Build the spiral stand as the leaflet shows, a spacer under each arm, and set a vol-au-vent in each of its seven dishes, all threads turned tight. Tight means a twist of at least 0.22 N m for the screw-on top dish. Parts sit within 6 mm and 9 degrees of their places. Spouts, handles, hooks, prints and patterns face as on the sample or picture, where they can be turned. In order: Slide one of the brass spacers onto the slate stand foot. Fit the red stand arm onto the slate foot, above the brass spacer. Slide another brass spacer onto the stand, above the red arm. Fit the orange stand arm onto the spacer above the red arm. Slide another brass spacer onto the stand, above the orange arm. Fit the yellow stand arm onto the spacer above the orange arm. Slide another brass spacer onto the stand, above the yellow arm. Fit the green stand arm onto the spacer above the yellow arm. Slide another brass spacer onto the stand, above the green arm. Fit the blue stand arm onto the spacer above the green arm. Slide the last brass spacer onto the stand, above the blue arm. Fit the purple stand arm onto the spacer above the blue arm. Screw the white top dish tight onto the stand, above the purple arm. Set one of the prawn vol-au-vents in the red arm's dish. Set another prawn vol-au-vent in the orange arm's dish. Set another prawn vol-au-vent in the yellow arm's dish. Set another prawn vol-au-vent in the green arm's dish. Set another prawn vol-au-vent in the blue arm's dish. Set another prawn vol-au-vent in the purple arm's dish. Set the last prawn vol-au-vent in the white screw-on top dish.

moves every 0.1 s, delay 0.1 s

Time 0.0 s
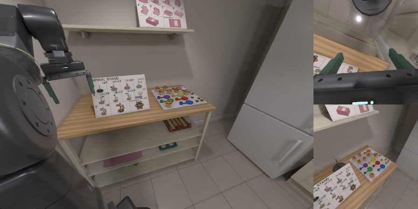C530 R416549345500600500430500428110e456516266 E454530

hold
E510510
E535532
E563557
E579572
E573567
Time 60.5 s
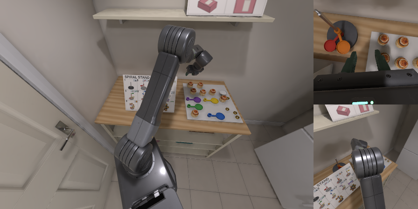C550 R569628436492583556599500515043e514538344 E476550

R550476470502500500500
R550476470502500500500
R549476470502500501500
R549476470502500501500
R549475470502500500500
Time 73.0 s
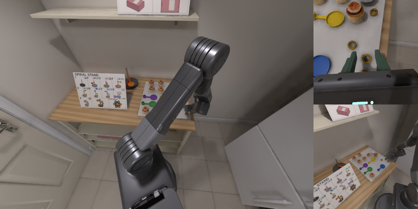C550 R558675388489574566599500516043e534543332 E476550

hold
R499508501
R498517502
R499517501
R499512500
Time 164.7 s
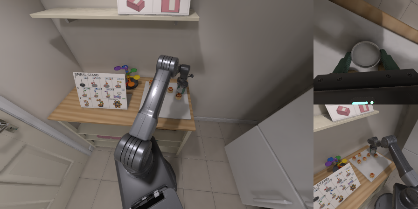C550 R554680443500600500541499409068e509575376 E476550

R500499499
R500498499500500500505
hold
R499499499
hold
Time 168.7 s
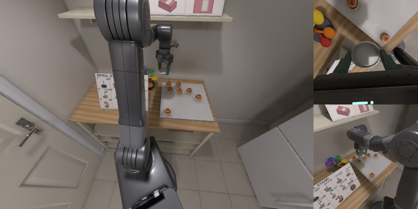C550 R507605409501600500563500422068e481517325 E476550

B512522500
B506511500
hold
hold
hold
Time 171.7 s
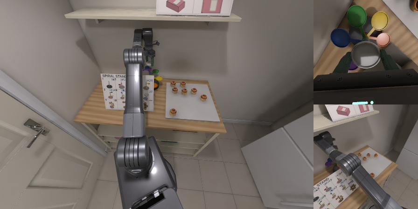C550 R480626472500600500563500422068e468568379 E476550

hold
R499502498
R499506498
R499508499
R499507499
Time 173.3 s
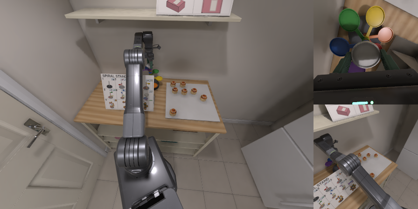C550 R480631472500600500520500402068e468569380 E476550

R500499498500551500500
R500499498500551500500
R501499498500552500500
R501499498500552500500
R501499498500551500500
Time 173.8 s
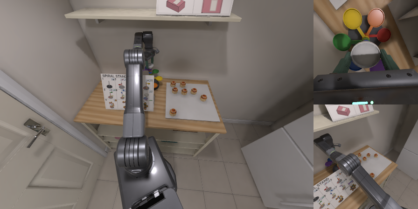C550 R480631472500600500430500429068e468569380 E476550

R500499498500551500500
R500499497500551500500
R500499497500551500500
R500499497500551500500
R500499497500551500500
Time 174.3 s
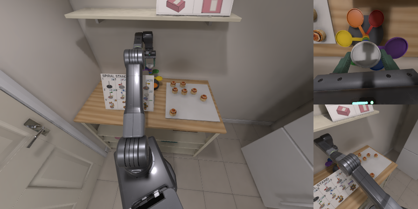C550 R480631472500600500402500519068e468569380 E476550

R500499497500551500500
R500499497500551500500
R499499497500551500500
R499499497500551500500
R499499497500551500500
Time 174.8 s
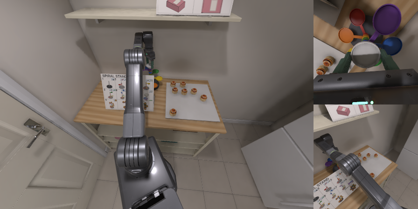C550 R480632472500600500460500592068e468569380 E476550

R499499497500551500500
R499499497500551501500
R499499497500551501500
R499499498500551500500
R499499498500550500500
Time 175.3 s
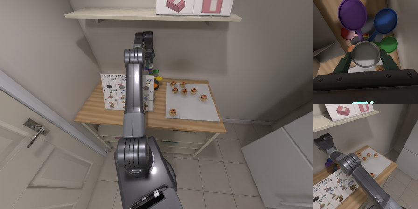C550 R480632472500600500554500584068e468569380 E476550

R499499498500548500500
R499499498500539500500
R499499498500527500500
R499499498500514500500
R499499498500505500500
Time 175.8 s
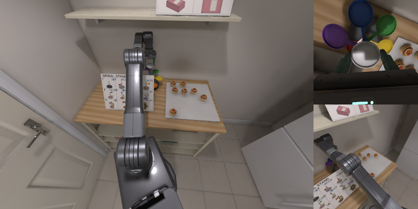C550 R480632472500600500596500528068e468568379 E476550

hold
hold
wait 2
R499499498500500500511
hold
hold
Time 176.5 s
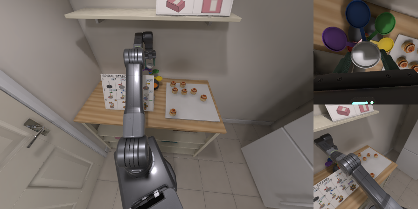C550 R480632472500600500596500526079e468568379 E476550

hold
R500499499500492500500
R500499499500479500500
R500499498500466500500
R499498498500456500500
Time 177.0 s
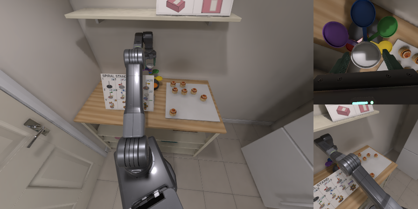C550 R480632472500600500584500554079e468569380 E476550

R499498498500451500500
R499499499500450500500
R500499499500449500500
R500499498500449500500
R500499498500449500500
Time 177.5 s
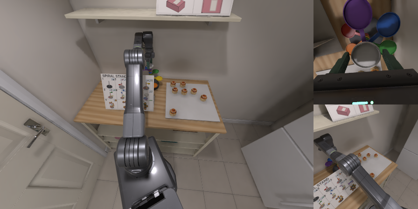C550 R480632472500600499504501600079e468569380 E476550

R499499498500449500500
R499499499500450500500
R499498499500450500500
R500499498500449500500
R500499498500449500500
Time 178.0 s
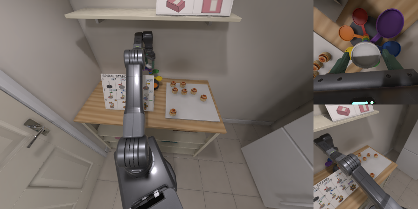C550 R480632472500600499420501560079e467569380 E476550

R500499498500449500500
R499499498500449500500
R499499498500449500500
R499498499500450500500
R500498499500450500500
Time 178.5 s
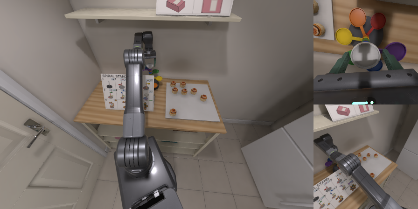C550 R480631472500600500405500467079e467569380 E476550

R500499498500449500500
R500499498500449500500
R499499498500449500500
R499499499500449500500
R499498499501449500500
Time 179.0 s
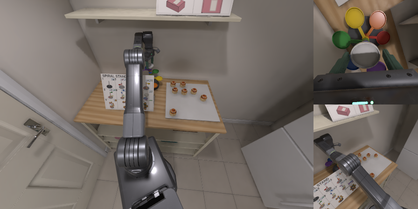C550 R480631472500600500474500403079e467569380 E476550

R500499498501450500500
R500498498500450500500
R499499498500450500500
R499499499500450500500
R499498498500457500500
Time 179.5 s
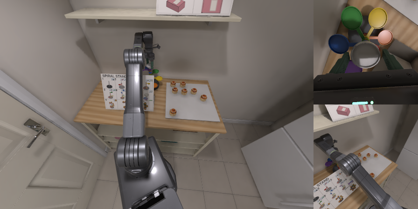C550 R480631472500600500571500429079e468569380 E476550

R500499498500467500500
R500499499500479500500
hold
R499499498
R499499498501500500500
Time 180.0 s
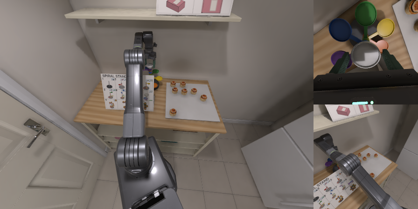C550 R480631472500600500586500449079e468569380 E476550

R499498498501500500496
R499498498500500500500
R499499498500500500496
R500500499500500500496
hold
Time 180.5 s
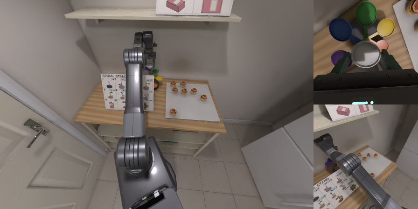C550 R480631472500600500586500449075e468569380 E476550

R500499498500500500496
hold
R499499498500500500496
hold
R500499498500500500496
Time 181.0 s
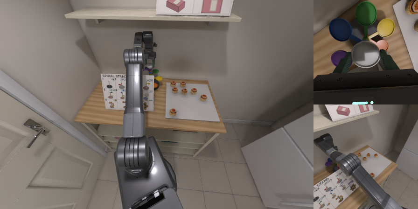C550 R480631472500600500586500449067e468569380 E476550

hold
R500499498500500500496
R500499498500508500500
R499499498500521500505
R500499498500534500500
R500499498500544500500
R500499498500549500500
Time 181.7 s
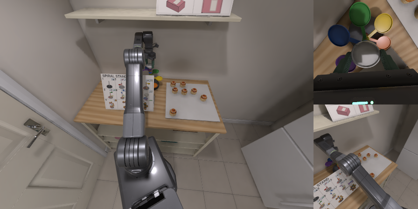C550 R480631472500600500561500421067e468569379 E476550

R500499498500550500500
R500499498500551500500
R500499498500551500500
R500499498500551500500
R500499497500551500500
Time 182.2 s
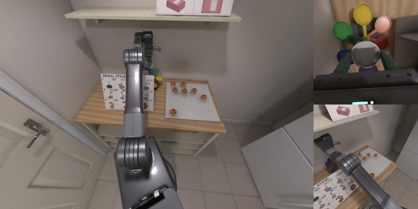C550 R480631472500600500469500405067e468569379 E476550

R500499497500551500500
R500499497500551500500
R500499497499551500500
R500499497499551500500
R500499497500551500500
